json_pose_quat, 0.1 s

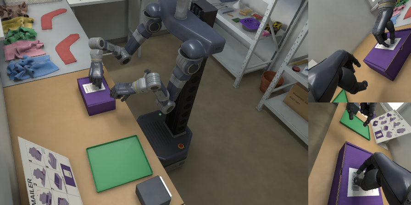R 486 -33 93, 3 5 -100, 37 93 6, 2, tips 15 34 125, 16 59 125, 7 44 74, -10 40 66, -21 39 59. L 450 152 154, 30 -18 -94, -80 49 -35, 28, tips 15 -17 124, 15 -77 125, 7 -44 74, -10 -40 66, -21 -39 60. Base. Camera 771 1018 1087, -37 -59 -72, -89 45 10
{"right": {"position": [0.486, -0.033, 0.093], "rotation": [0.008, 0.187, 0.982, 0.027], "gripper": 0.002, "thumb": [0.015, 0.034, 0.125], "index": [0.016, 0.059, 0.125], "middle": [0.007, 0.044, 0.074], "ring": [-0.010, 0.040, 0.066], "little": [-0.021, 0.039, 0.059]}, "left": {"position": [0.450, 0.152, 0.154], "rotation": [0.088, -0.483, 0.858, -0.154], "gripper": 0.028, "thumb": [0.015, -0.017, 0.124], "index": [0.015, -0.077, 0.125], "middle": [0.007, -0.044, 0.074], "ring": [-0.010, -0.040, 0.066], "little": [-0.021, -0.039, 0.060]}, "base": [0.000, 0.000, 0.000]}

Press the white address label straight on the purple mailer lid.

{"right": {"position": [0.484, -0.034, 0.081], "rotation": [0.006, 0.187, 0.982, 0.026], "thumb": [0.015, 0.035, 0.125], "index": [0.015, 0.059, 0.125]}, "left": {"position": [0.448, 0.152, 0.153], "rotation": [0.085, -0.482, 0.859, -0.152], "index": [0.015, -0.076, 0.125], "ring": [-0.010, -0.040, 0.065]}, "base": [0.000, 0.000, 0.001]}
